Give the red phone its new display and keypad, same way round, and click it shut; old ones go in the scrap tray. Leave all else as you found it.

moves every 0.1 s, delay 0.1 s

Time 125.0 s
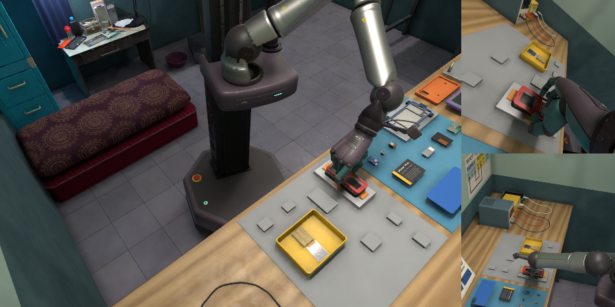C548 R577678383504600492422498438026t517519607i517576608m507545563r489543556l478542551e582582482

hold
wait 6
R500500500499500501500
R500502500
R500504500
R499505501
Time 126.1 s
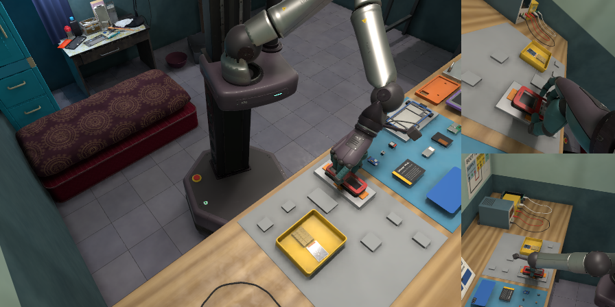C548 R577679383503600492422497438026t517519607i517576608m507545563r489543556l478542551e582583482

R499505501
R499505501
hold
R499503500
hold
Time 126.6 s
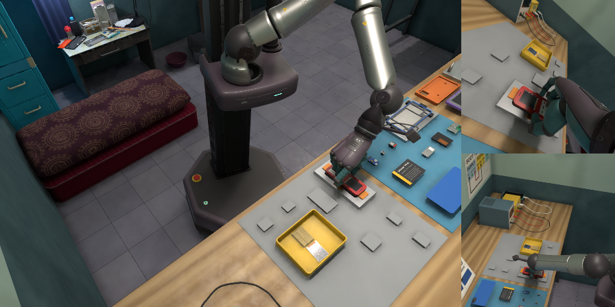C548 R578680384502600491422497438026t517520607i517576609m507545563r489543556l478542551e583584482

hold
hold
R499501500t502516495i503482492
R499499500
hold
R499498500
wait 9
Rt501508498i501491496
Rt500500499i500499500
Rt499498500i500502500
Rt500496503i500505501
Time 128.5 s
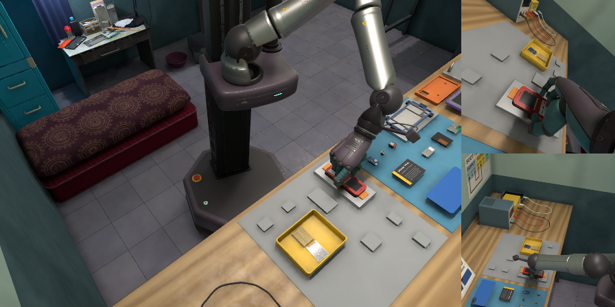C548 R577680383503600491422497438026t517519607i517575609m507545563r489543556l478542551e583584482

Rt500496503
Rt500497501i499503501m500499505r500498503l501498502
Rt499499499i499500500m500500506r501497504l500499503
Rm500500506r500498507l501498506
Rm500500506r500499505l500499504
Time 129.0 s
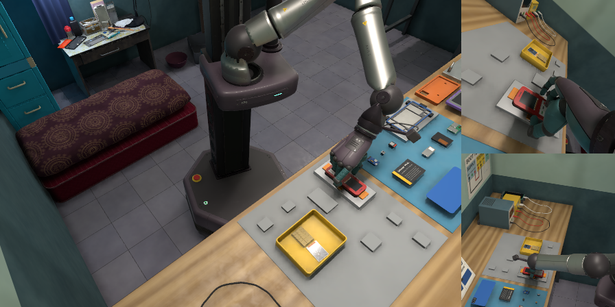C548 R577680383503600491422497438032t516515608i516580609m507544569r490540560l478540554e583584482

Rm500499505r500500504
Rl500500502
Rr500500502
Rr500500502l501500502
hold
Rm500500501l501500501
R499496501t500495509i499508513
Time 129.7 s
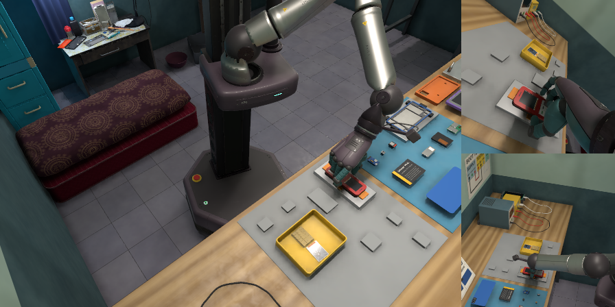C548 R577680383502600491422497438032t516515608i516580609m507543574r490540566l479539559e583584482

R499491501t500490515i499510516
R498483502499500499500t498490514
R497475503496500497500t499493507i500503504
R495469505491500493500t502497503
R494466508486500489500t503499501
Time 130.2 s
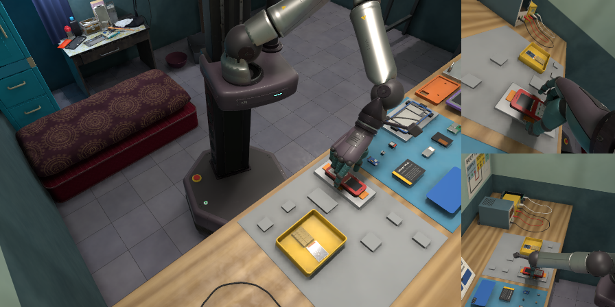C548 R577674384505599488422497438049t515503624i515591625m507543574r490540566l479539559e580580485

R492466511483500487500
R490468513481500486500t498500500
R489469514481500486500
R488471515481500486500
R488473514483500488500
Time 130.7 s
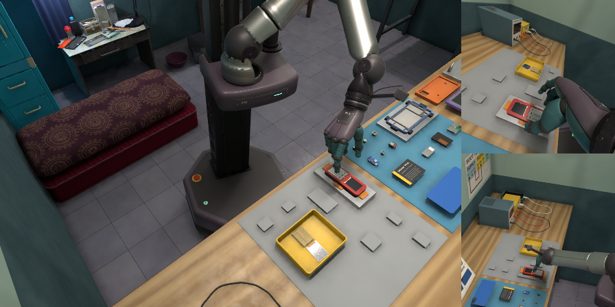C548 R575662387521592467421496439049t515503625i515591625m507543574r490540566l479539559e574576499

R489477513487500490500
R491483510491500494500
R495490506
R497495503
hold
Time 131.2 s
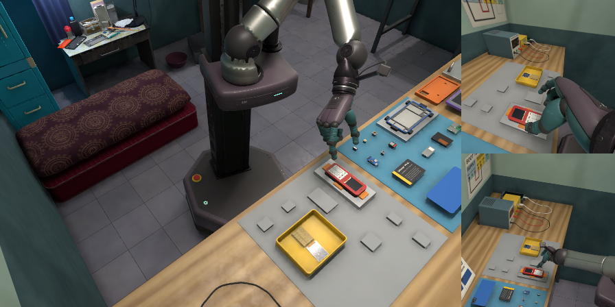C548 R572654391531584455421496439049t515503625i515591625m507543574r490540566l479539559e568576512

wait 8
R499500499
hold
hold
hold
hold
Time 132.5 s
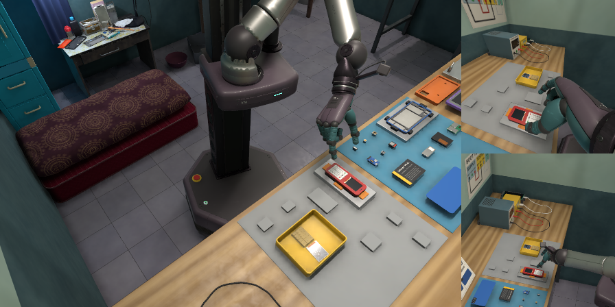C548 R572654391531584454421496439049t515503625i515591625m507543574r490540566l479539559e568577513

hold
hold
hold
hold
hold
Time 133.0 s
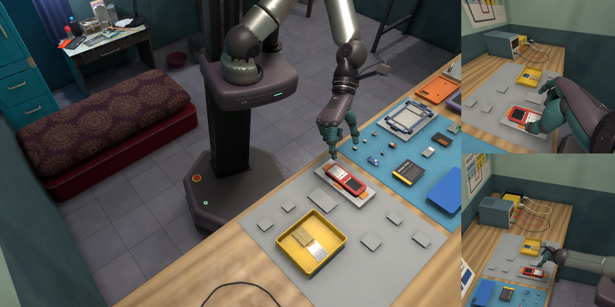C548 R572654391531584454421496439049t515503625i515591625m507543574r490540566l479539559e568577513

hold
hold
hold
hold
hold
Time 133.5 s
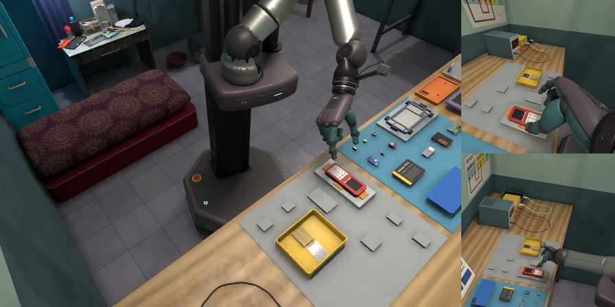C548 R572654391531584454421496439049t515503625i515591625m507543574r490540566l479539559e568577513

done
